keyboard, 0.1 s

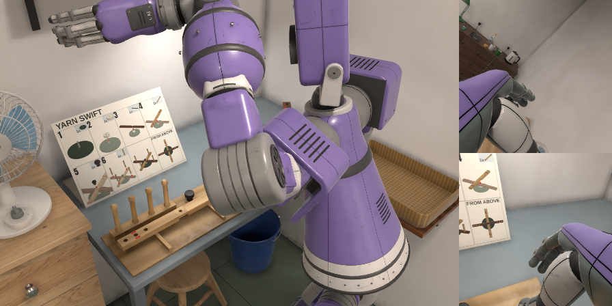R -17 884 1207, -50 87 -3, -6 0 100, 44, tips 15 17 124, 24 77 126, 7 76 125, -10 40 66. L -236 230 736, -76 20 62, 62 -6 78, 96, tips 15 12 123, 21 -106 124, 4 -106 125, -13 -107 122. Base. Camera 1014, 0 57 82, 100 0 0

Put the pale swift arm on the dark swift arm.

R> a11 f3 s13 q4
